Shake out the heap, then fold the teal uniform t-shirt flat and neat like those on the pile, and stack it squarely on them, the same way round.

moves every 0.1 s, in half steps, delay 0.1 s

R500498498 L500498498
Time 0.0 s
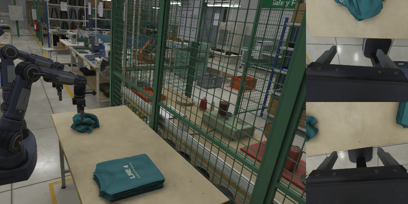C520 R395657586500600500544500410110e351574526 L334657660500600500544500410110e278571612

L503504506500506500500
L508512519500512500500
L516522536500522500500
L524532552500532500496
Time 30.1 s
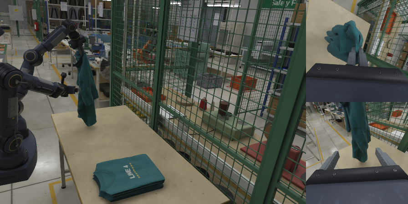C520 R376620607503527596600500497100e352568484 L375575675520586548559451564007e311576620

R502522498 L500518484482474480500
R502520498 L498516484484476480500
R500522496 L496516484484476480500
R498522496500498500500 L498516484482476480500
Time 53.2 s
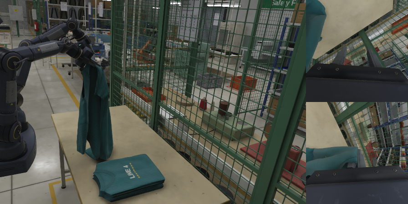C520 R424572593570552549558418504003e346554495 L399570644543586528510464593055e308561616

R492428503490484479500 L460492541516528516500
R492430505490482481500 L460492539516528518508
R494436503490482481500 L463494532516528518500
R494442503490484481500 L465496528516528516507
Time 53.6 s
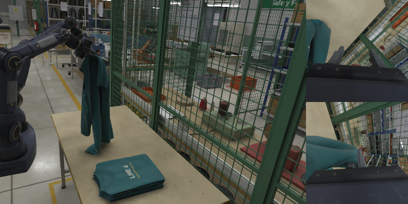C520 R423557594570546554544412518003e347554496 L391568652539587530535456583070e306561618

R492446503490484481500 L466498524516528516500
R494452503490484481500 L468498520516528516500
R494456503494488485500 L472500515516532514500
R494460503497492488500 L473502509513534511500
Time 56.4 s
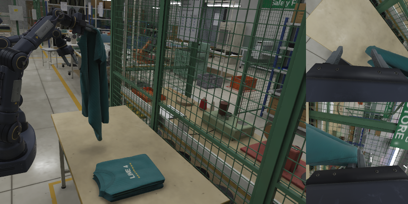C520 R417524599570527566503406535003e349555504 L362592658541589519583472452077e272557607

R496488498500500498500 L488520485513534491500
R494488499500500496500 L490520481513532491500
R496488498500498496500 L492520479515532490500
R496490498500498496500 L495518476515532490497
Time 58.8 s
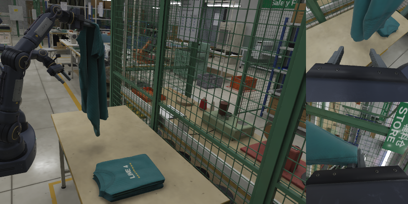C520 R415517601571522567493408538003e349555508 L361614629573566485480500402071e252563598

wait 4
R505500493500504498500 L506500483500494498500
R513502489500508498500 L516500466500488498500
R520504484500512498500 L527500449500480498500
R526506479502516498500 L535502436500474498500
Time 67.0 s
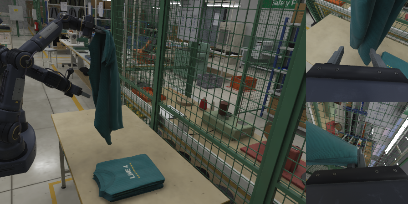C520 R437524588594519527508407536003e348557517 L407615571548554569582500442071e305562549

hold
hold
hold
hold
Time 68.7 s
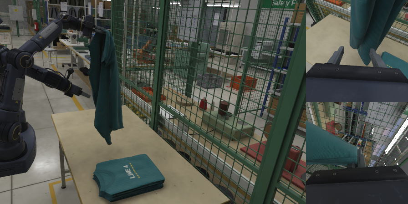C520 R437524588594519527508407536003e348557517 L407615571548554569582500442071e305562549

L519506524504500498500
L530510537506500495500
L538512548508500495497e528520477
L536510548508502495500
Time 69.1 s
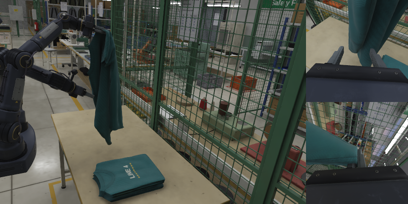C520 R437524588594519527508407536003e348557517 L414617579550550571582501442071e310566545

L531508541507502493500
L524508534
L517504524504500498500
L507500511
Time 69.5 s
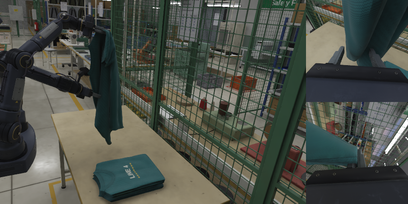C520 R437524588594519527508407536003e348557517 L420619586551546572581500442068e315568543

L500500502
hold
hold
hold
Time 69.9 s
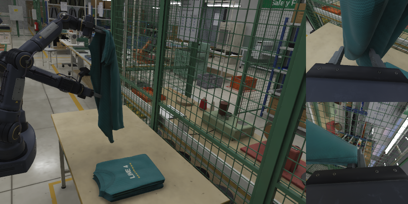C520 R437524588594519527508407536003e348557516 L421619587552546573581500442068e315568543

hold
hold
hold
hold
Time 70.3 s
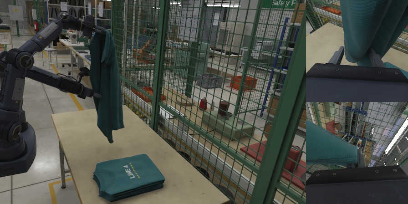C520 R437524588594519527508407536003e348557517 L421619587552546573581500442068e315568543

L498498500
hold
hold
hold
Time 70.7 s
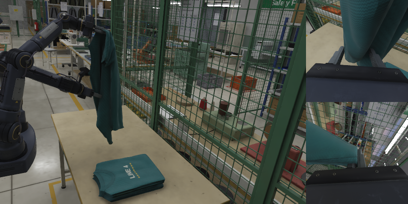C520 R437524588594519527508407536003e348557517 L421619587552546573581500442068e316568543

hold
hold
hold
hold
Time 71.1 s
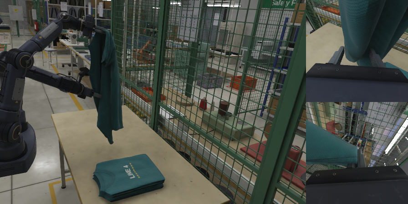C520 R437524588594519527508407536003e348557517 L421619587552546573581500442068e316568543

hold
L498498500500500498483
hold
L496500500500500500500
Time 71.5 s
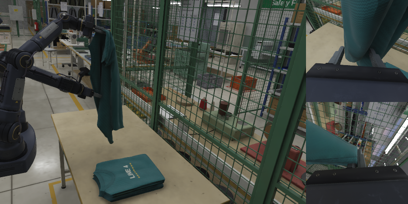C520 R437524588594519527508407536003e348557517 L421619587552545572581500442062e315569543

hold
L498498498
hold
L498498500500500500490
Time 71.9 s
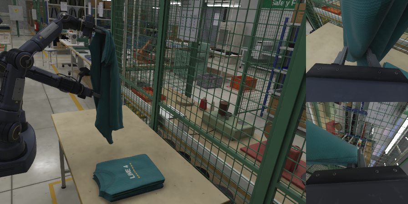C520 R437524588594519527508407536003e348557517 L421619587552546572581500442051e315569543

L496498500500500500490
L496498500500500500490
L498498500500500500490
L498498500500500500490
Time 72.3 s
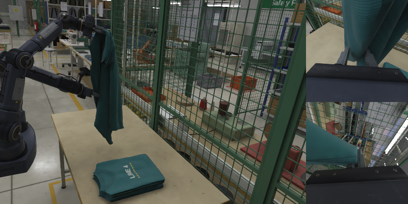C520 R437524588594519527508407536003e348557517 L421619587552546572581500442035e315568543

hold
L496500500500500500503
hold
L498498500500500500490
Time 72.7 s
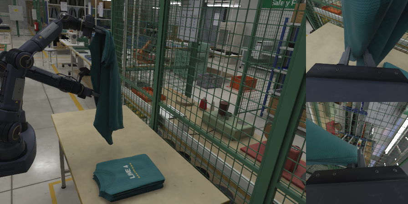C520 R437524588594519527508407536003e348557517 L421619587552546572581500442034e315568543

L498498498500500500490
L498498498500500500490
hold
hold
L496500500500500498490
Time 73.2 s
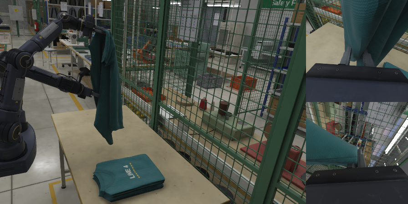C520 R437524588594519527508407536003e348557517 L421619587552546572581500442024e316568543

L496500500500500498490
L498498500500500500503
L498498500500500500493
L498498500500500500493
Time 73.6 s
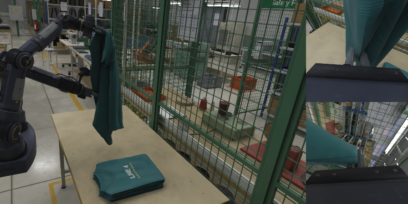C520 R437524588594519527508407536003e348557517 L421619587552546572581500442014e315569543

L496498500500500500493
L496498500500500500492
L498498500500500500495
hold
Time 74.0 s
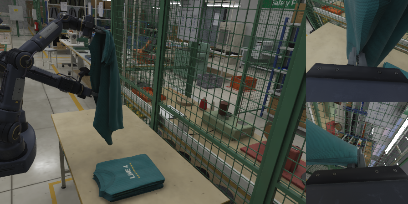C520 R437524588594519527508407536003e348557517 L421619587552546572581500442008e315568543

hold
hold
hold
hold
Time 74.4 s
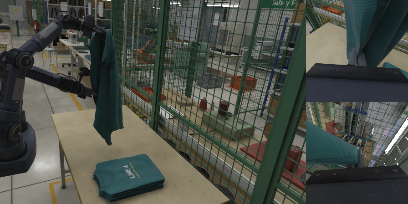C520 R437524588594519527508407536003e348557517 L421619587552546572581500442002e315569543

hold
hold
hold
hold
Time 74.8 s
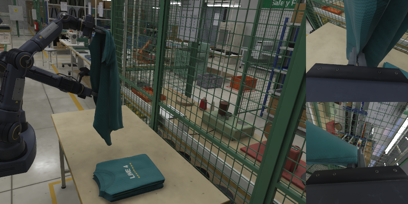C520 R437524588594519527508407536003e348557517 L421619587552546572581500442002e315569543

hold
hold
hold
hold
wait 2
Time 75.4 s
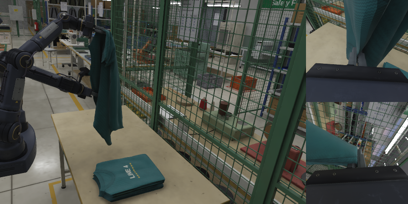C520 R437524588594519527508407536003e348557517 L421619587552546572581500442002e315569543

hold
hold
hold
R497498492500498502500 L491494509504504504500
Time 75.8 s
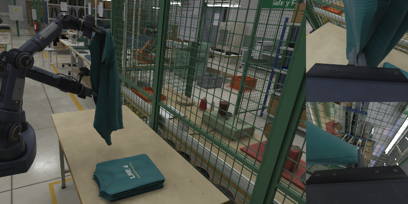C520 R437524588594519527508407536003e348557517 L421619587552546572581500442002e315569543

R500500482502498504500 L484486518509510507500
R503500472502500504500 L479478527513514511500
R502498466503500506500 L474474535518518514500e469474532
R502500464503500508500 L472470539518520516500
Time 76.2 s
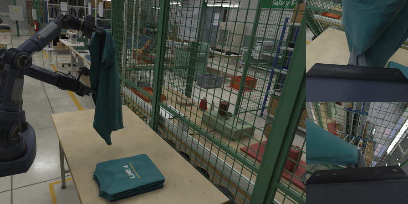C520 R438525582593522528511407535003e348556511 L417615593556543571574513434002e310564548

R502502464503498508500 L474468539518520518500
R502502466503498508500 L474468537520520518500
R502500466503500508500 L475468533520520516500
R500502468503500508500 L476464535520520516500
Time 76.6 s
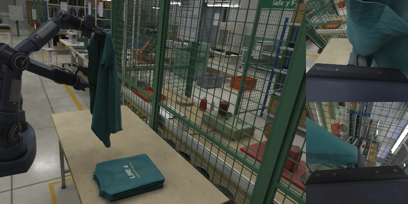C520 R439525574592527529516407533003e349555505 L412608601561540568560532427002e302559556

R501504470503500508500 L476464535520520518500
R500506468503500508500 L475464531518520518500e461478563
R498510468503498508500 L477460533518520516500
R497512470503498508500 L477458531520520516500
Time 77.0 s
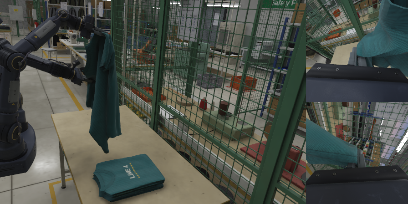C520 R440527568590531531521407531003e349554498 L407600608566539564543549425002e293554569

R497514470503500508500 L479456528520520518500
R495516472503500508500 L481458528518520516500
R495516474503500508500 L481456528520520516500
R495516476503498508500 L481454526520520518500
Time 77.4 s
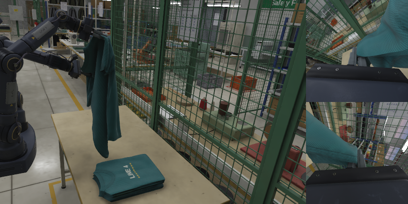C520 R440531562588535532526408529003e348554492 L403591615571539559524565428002e285553584

R495516474503498508500 L481452524520520518500
R493518475503500508500 L481452524518520516500
R491520477503500508500 L482454522518520516500
R492520479503500508500 L484452520520520518500
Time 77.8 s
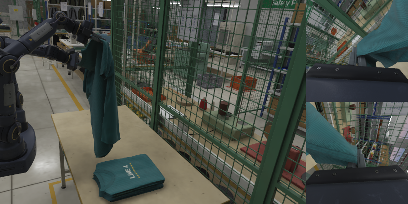C520 R439535557586539534531409527003e348554485 L400581620575541553504576436002e279555601

R492520479503500508500 L486450518520520516500
R490522483503498508500 L486450518520520516500
R488522483505498508500 L486448516520520518500
R486522485503500508500 L487450511520520516500
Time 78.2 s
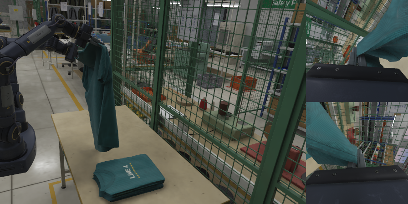C520 R437540553583543535536410525003e347555479 L397570625577543547484584449002e276558611

R486524485503500510500 L487448511520520516500
R487524487503498510500 L487448513520520518500
R487524487503498508500 L489446511520520518500
R487524487503500506500 L491450507518518514500
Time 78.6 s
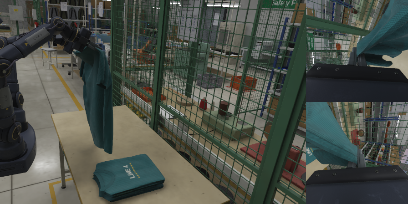C520 R435546551580548537542412523003e346556474 L395559627578547542466587465002e276558611

R487522489503500506500 L491452507515516512500
R489516493503500506500 L491464505513514511500e509492475
R492510497 L494474503509510507500e508494485
R494506499 L496486502504504504500
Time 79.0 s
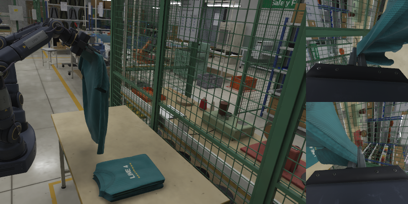C520 R433550549578550538545413522003e346557471 L394551629578549538456587477002e278556606

L498494498502502502500
hold
hold
hold
